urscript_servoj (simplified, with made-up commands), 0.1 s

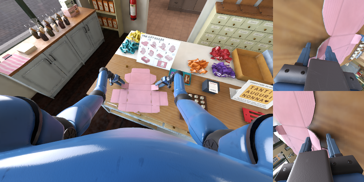R joints 11 37 40 36 -87 -17, 618 -184 31, -1 60 -80, 1 -80 -61, 45. L joints 12 35 43 37 -88 -16, 613 194 30, 0 -61 -79, 1 -79 61, 45. Torso joints 680. Base. Camera 97 4 827, 48 3 -88, 7 -100 0
right: servoj([0.1891, 0.6488, 0.6960, 0.6345, -1.5148, -0.2961])
right: rq_move(132)
left: servoj([0.2117, 0.6193, 0.7439, 0.6377, -1.5281, -0.2879])
left: rq_move(134)
set_torso([0.680])
set_base([0.000, 0.000, 0.0000])

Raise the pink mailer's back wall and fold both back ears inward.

right: servoj([0.1947, 0.6831, 0.5922, 0.7042, -1.4839, -0.3503])
left: servoj([0.2127, 0.6416, 0.6726, 0.6974, -1.5069, -0.3232])
set_base([0.000, 0.000, -0.0003])
